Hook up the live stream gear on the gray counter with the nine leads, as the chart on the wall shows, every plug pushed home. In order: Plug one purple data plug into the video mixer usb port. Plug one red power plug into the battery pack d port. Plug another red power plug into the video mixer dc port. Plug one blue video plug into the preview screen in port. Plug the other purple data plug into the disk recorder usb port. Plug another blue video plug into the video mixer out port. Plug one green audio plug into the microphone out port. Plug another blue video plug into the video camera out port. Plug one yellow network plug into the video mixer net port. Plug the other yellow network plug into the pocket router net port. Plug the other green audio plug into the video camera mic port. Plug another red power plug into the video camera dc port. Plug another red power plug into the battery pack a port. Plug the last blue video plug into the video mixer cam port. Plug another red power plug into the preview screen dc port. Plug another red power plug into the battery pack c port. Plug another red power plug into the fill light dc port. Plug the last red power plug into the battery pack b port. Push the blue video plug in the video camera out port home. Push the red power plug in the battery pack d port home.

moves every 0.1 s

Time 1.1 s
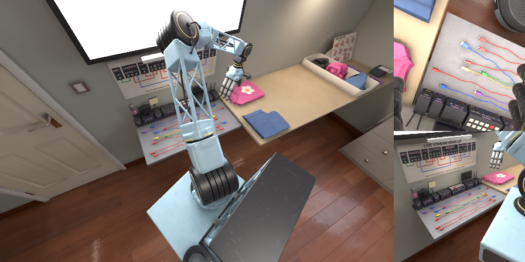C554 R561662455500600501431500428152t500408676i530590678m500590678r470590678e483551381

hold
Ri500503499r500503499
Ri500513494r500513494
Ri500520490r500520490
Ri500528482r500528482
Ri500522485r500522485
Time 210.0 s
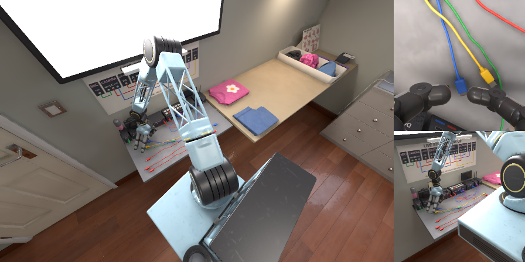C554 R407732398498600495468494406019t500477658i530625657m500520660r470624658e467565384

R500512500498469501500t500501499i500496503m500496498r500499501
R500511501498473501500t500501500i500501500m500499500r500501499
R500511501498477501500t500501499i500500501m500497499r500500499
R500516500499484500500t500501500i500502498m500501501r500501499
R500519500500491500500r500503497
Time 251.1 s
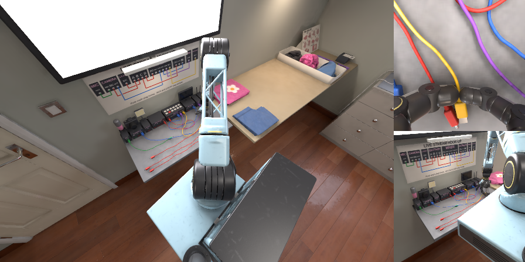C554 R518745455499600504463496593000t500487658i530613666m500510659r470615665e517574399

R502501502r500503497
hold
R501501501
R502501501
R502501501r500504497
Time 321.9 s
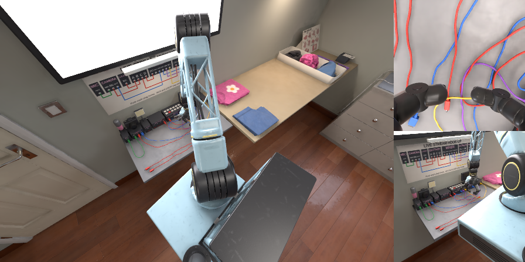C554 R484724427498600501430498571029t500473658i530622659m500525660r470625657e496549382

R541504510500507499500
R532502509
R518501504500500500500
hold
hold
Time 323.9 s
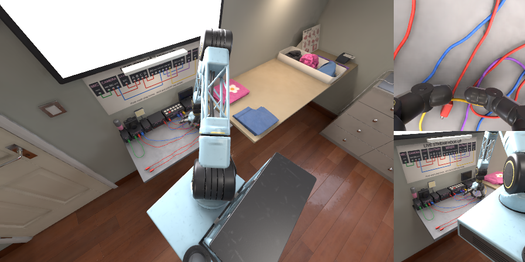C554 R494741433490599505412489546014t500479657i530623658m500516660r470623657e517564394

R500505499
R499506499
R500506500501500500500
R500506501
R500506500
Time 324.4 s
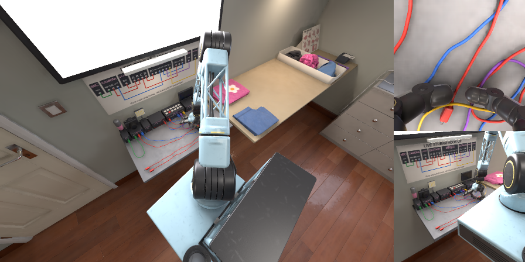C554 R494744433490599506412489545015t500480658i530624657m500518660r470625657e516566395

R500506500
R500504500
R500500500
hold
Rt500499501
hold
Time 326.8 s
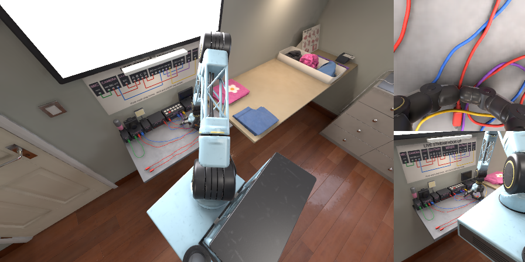C554 R494745433490599505412489546000t500489659i530618662m500508661r470619662e516567396

R497487496493502504500i500492506r500492506
R495485496487503507500i500492506m500481488r500492506e537503498
R495487496481503510500i500492505r500492505e548514501
R494489495478504513500i500492505r500492505e553525504
R494489494478504515500i500492505r500493505e551530505
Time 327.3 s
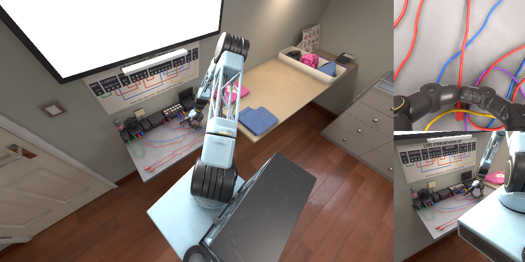C555 R491738429475595480416489553000t500489658i530606670m500508661r470606671e533570395

R493490493479504514500i500492505r500492504e542532505
R492491493483503512500i500492504r500494503e531528504
R490492491489502508500r500499500
R490493491495501505500r500497501
R493496493498501502500i500496501r500496502
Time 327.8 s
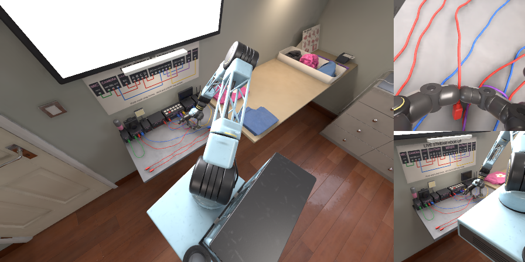C554 R487734425461584463419489558000t500489658i530597675m500508661r470600674e546580397

Ri500497501
Rr500496502
hold
hold
R490496497501497500500
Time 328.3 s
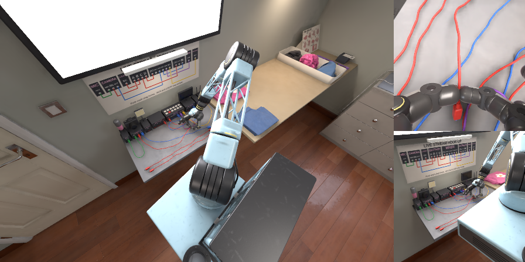C554 R487734425461584463420489559000t500489658i530594676m500508661r470595676e546580396

R480492493502494499500r500499500
R470489491505486496500
R468490490508479495500
R467492490511474495500
R469494489512472495500
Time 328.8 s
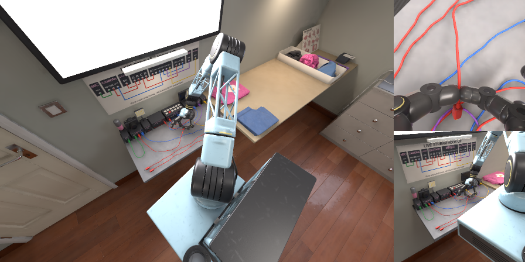C555 R472730420478591464405489530000t500489658i530594676m500508661r470594676e530572396

R470495490512472496500
R470497491512472498500
R472499491513472499500
R473500491513472500500
R471501490513472502500
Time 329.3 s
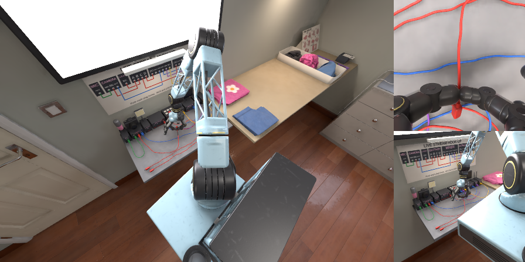C554 R458729416495597478403490479000t500489658i530594676m500508661r470594676e508563393

R470502490512473503500
R470503490511474504500
R470506490510476504500
R469509489508481504500
R467512490506487503500
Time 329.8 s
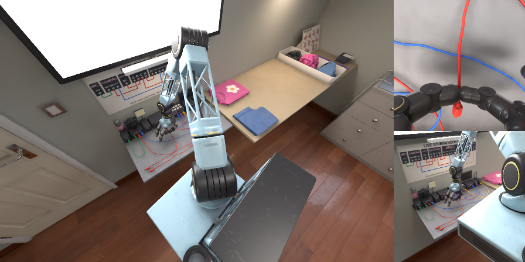C554 R443732411494600493420491441000t500489658i530594676m500508661r470594676e492560390

R467516490503493502500
R469520492
R478521498
R487519501
R495512501
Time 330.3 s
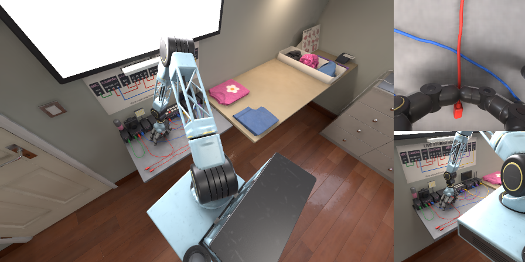C554 R431742409493600494422491438000t500489658i530594676m500508661r470594676e480568391

hold
R500500500
hold
hold
hold
hold
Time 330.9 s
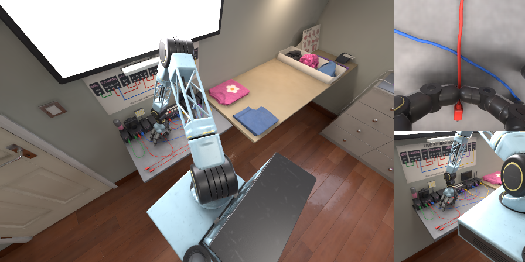C554 R431743409493600494422491438000t500489658i530594676m500508661r470594676e479569391

R500501500
R500503500
R500505501501500500500
R500506501
R500506500
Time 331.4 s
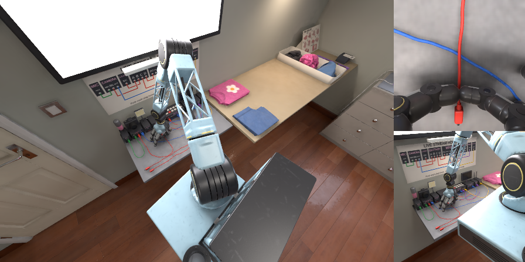C554 R431744410493600495422491437000t500489658i530594676m500508661r470595676e478570392

R500500500
hold
hold
hold
R501500500
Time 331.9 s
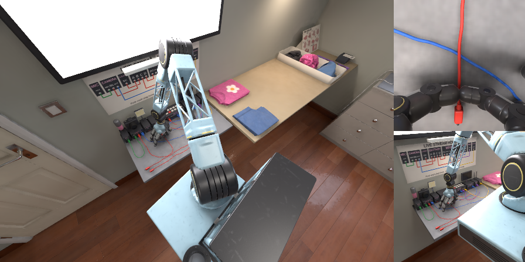C554 R431744410493600495422491438000t500489658i530595676m500508661r470595676e478570392

hold
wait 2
Rt500508494i500505498m500485490r500504498
Rt500501497i500515492m500495495r500515492
Rt500494499i500525485m500506498r500522487
Rt500493499m500508499r500518489
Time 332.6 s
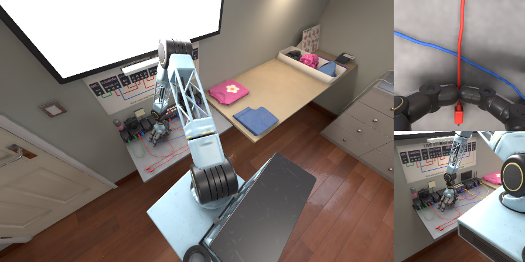C554 R431744410493600495422491438000t500487657i530608670m500509660r470607670e478570391

Rt500492500i500515489m500509500r500516489
Rt500496501i500509493m500505501r500511491
hold
hold
hold
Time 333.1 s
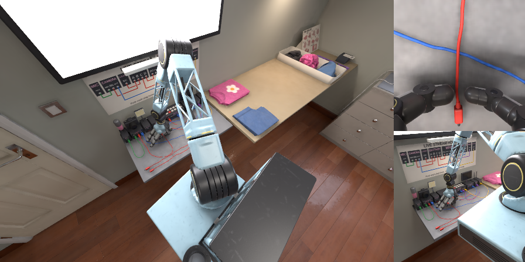C554 R431744410493600495422491438012t500481658i530625657m500517660r470624657e478570391

hold
R498499503500492500500t500498500m500502500
R496499505500484500500
R495500507500480500500
R495500507501480499500
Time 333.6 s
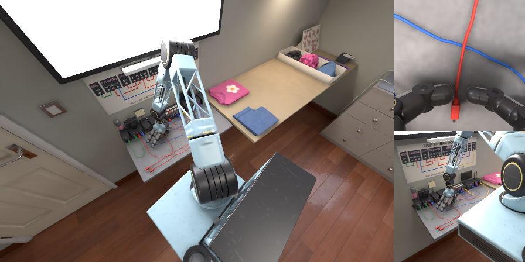C554 R430744411494600494434492425015t500480658i530625657m500518660r470625657e480572393

R495500506501480499500
R494499506501482500500
R497500505500489500500
R499500502500495500500
hold
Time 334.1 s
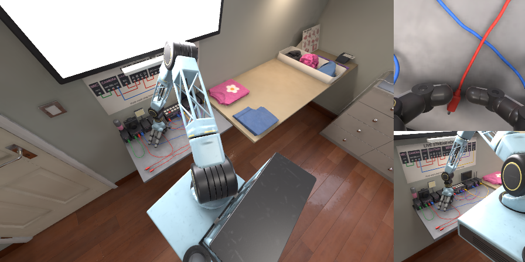C555 R428744414497600494455493411016t500479658i530625657m500518660r470625657e482575395

hold
hold
hold
R500501500500501500500
R500503500
R500505500
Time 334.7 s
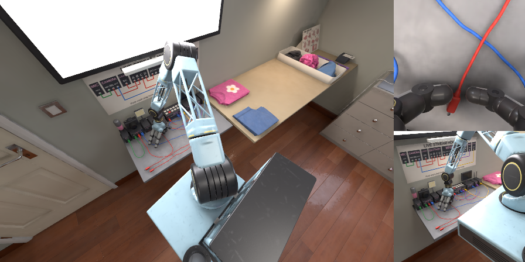C554 R428745414497600494454493411016t500479658i530625657m500518660r470625657e482575395

R500506500
R500504500
R500500500
hold
Rt500499501
hold
Rt500499501
hold
Rt500500501m500499500
Rt500504500m500496500
Rt500505500m500495500
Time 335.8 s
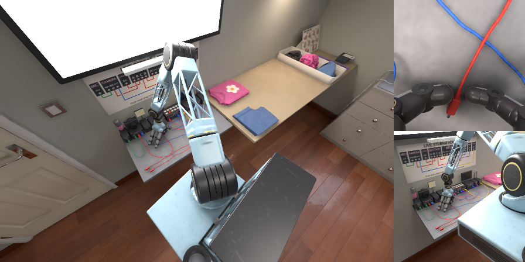C554 R428746414497600494454493411014t500480658i530625657m500518660r470625657e481576395

R500500499m500495500
Rt500504500m500495500
Rt500503500m500495500
Rt500504500m500495500
Rt500498500m500495500
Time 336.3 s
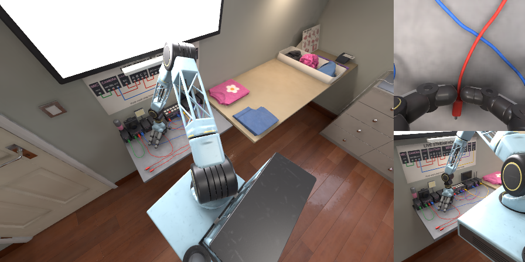C554 R428746413497600494454493411002t500485658i530625657m500511660r470625657e481576395

Rt500501499i500499501m500497498r500499501
Rt500505497i500496504m500492495r500493506
Rt500509495i500492507m500488492
Rt500507497i500491507m500491495r500492506
Rt500504498i500492506m500495498r500492506
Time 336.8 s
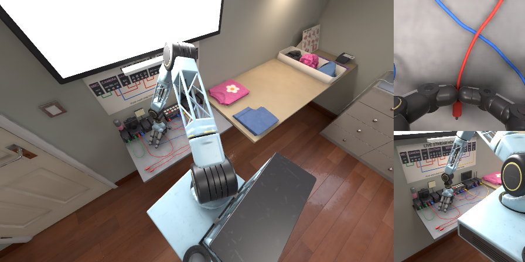C554 R428746413497600494454493411000t500486658i530618663m500508659r470618662e481576395

Rt500503499i500497502m500496499r500492506
Ri500497502m500496498
Ri500497502r500498501
Ri500498501
Ri500509493r500509494
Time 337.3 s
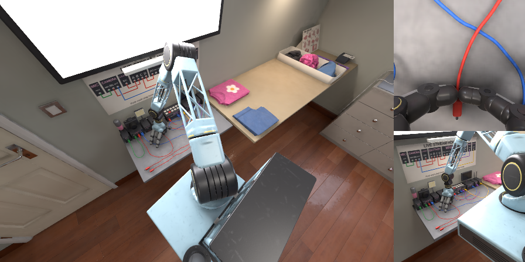C554 R428746413497600494454493411000t500486658i530612667m500508660r470611667e481576395

Rr500510493
Ri500509493r500509493
Ri500507494
Rr500504497
Rr500504497
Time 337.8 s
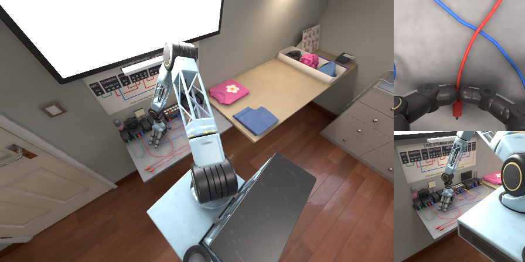C554 R428746413497600494454493411000t500486658i530625657m500508660r470620661e481576395

hold
hold
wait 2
R495494504501507500500
R489488509501515501500
R485486512502522502500
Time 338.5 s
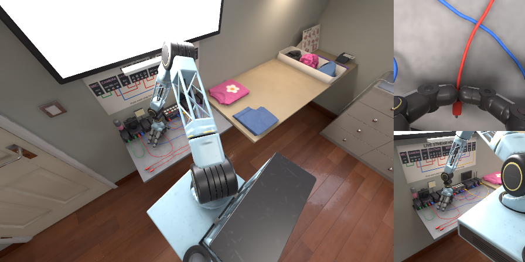C555 R426743415496600495446494416000t500486658i530626656m500508660r470621660e480574394

R486490511503524502500
R485492511503521501500
R485494511502516500500
R491497508501509500500
hold
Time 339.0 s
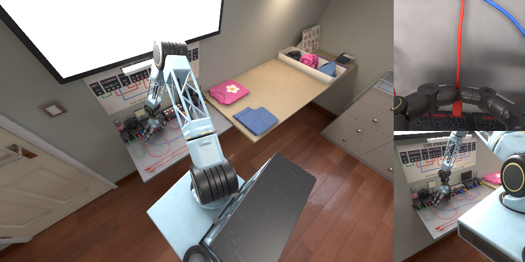C554 R419740421493600500422495437000t500486658i530626656m500508660r470621660e473571390

R500500500
hold
hold
R497500502501500500500
R495500505
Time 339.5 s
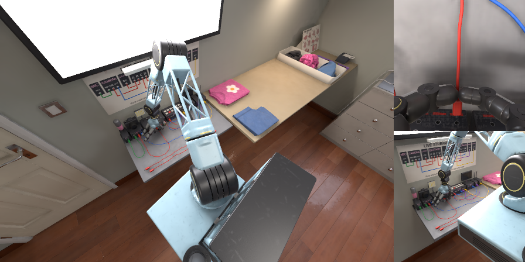C554 R418739421493600501422495437000t500486658i530626656m500508660r470621660e472571390

R493500508
R494501509500501500500r500504497
R496501506
Rr500503497
Rr500503497
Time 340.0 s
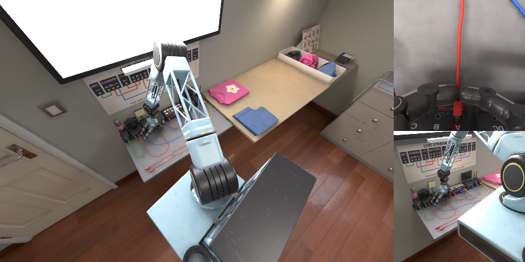C554 R417740424492600501422495437000t500486658i530626656m500508660r470625657e472572391

Rr500503497
Rr500501499
R497499502
R495498504
R493498505
R493497505
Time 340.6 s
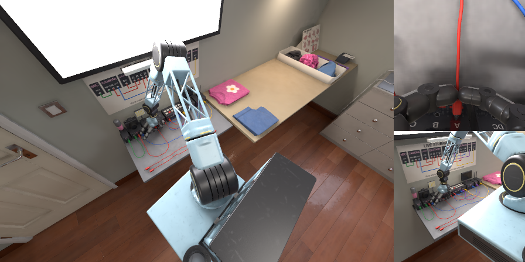C554 R416740424493600501422495438000t500486658i530626656m500508659r470626655e472573391

R493498506
R493498507
R493499507
R493499507
R494499506
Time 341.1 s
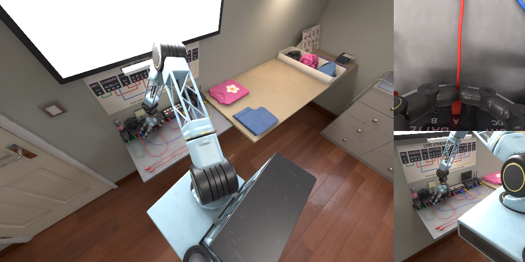C554 R414739425493600501422495438000t500486658i530626656m500508660r470626655e471573391

R494499508
hold
hold
R496498504
R498498501
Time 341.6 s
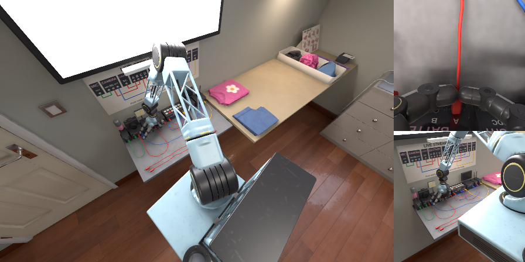C554 R414739425493600501422495438000t500486658i530626656m500508660r470626655e471573391

R500498499500499500500
R501498498
R501499498
hold
hold
Rt500498500i500499501m500506501r500498502
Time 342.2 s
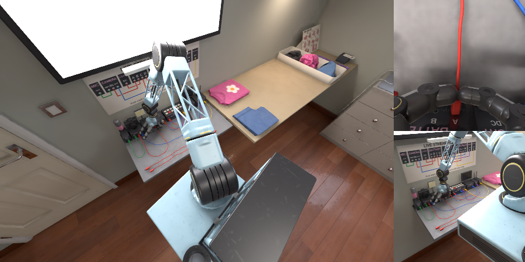C554 R415739424493600501422495437000t500486658i530626656m500508659r470626655e472572390

R501499499t500494500m500511501
Rt500493500m500513501
Rt500495500m500506500
Rt500498500m500501500
Rm500498500
Rt500501500
R500499499
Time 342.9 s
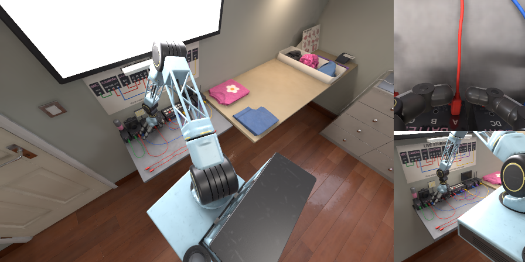C554 R415739424493600501422495437014t500480658i530625657m500517660r470624657e472572390

R501496498
R502491497
R503486496
R504482494
R504484495
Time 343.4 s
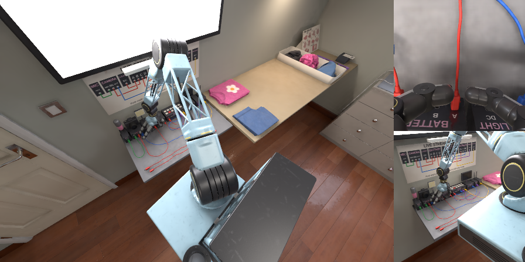C554 R416734422493600501422495437013t500481658i530625657m500517660r470624657e473567388

R502491497
hold
hold
hold
R516496501t500498500m500502500
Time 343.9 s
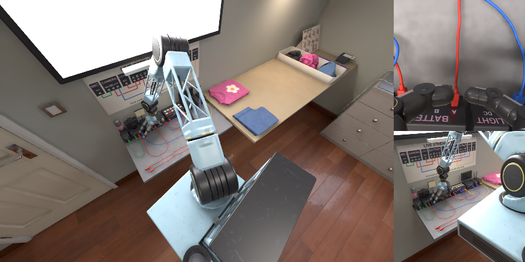C554 R417732422493600501422495437013t500481658i530625657m500517660r470624657e474565388

R532492503500502500500t500496500m500503500
R547489505500510500500m500503500
R551490504499519499500
R553491504499527499500
R554491504499532499500
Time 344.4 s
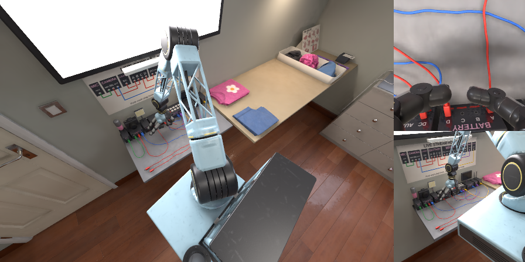C554 R438727424494600502410495457019t500477658i530625657m500520660r470624657e485557386

R555492505499535499500
R552493505499536498500
R549495505499536498500
R547495504499536498500
R548496504499536499500
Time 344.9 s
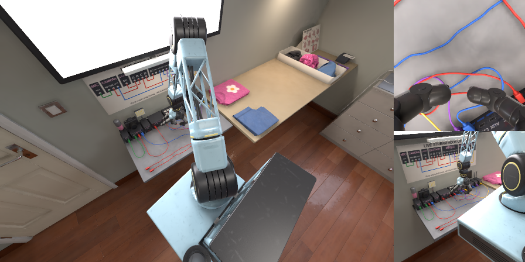C554 R464724426497600504402496518020t500477658i530625657m500520660r470624657e491550383

R547497504499535499500
R548498504499535499500
R548499504499535499500
R550500505499535500500
R552500504499535500500
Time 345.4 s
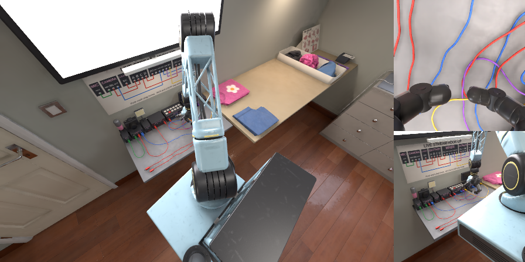C554 R488723428499600503431497572020t500477658i530625657m500520660r470624657e500548383

R552501504499532500500
R550502504499528500500
R548503504499522500500
R545504504499517500500
R539504503500509500500
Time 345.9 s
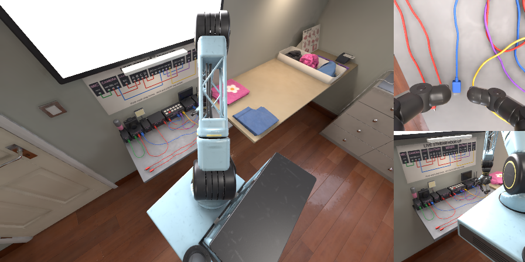C554 R513724430499600501470498595020t500477658i530625657m500520660r470624657e512549384

R531503503
R518501502
R507500501
hold
hold
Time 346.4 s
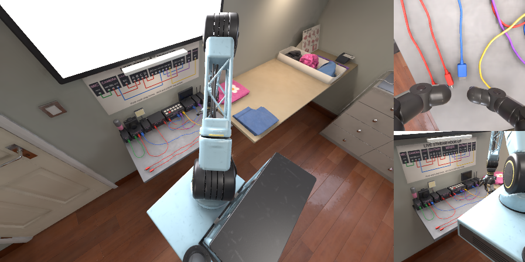C554 R522725431499600502473498596020t500477658i530625657m500520660r470624657e519550385

R493510500t500502499m500498499
R487521500t500504499i500498501m500495498r500498502
R484530499t500502500i500499500m500499500r500501500
R488531499500499500500t500503499i500498501m500497498r500498502
R493530499t500500501i500502498m500501501r500501499
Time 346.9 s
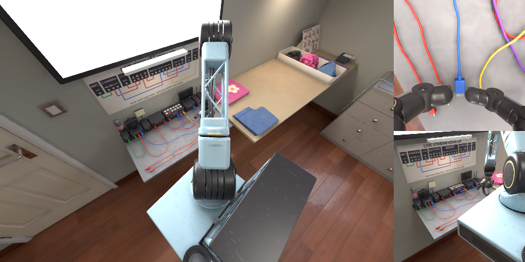C554 R517735431500600501472498596014t500480657i530623658m500518659r470624657e515558390

R497526500i500502499
R499516500
hold
hold
hold
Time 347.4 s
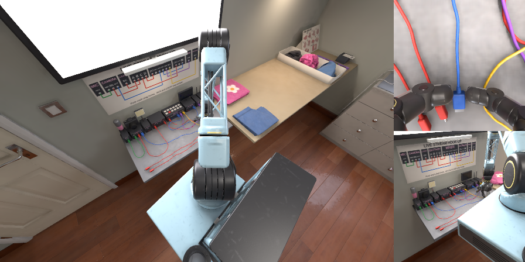C554 R516742431499600502472498596015t500480658i530625657m500518660r470623659e515564394

hold
R500501500
R500503500
R500506500
R500507500
R500506500
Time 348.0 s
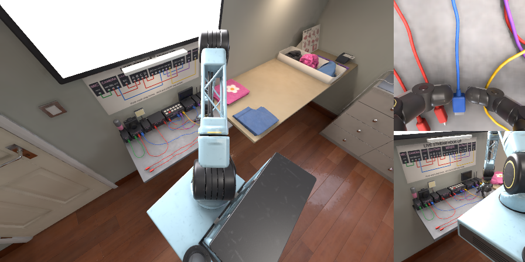C554 R516744431499600502472498596015t500480658i530625657m500518660r470623659e515565395

R500505500
R500505500
hold
R500500500
hold
hold
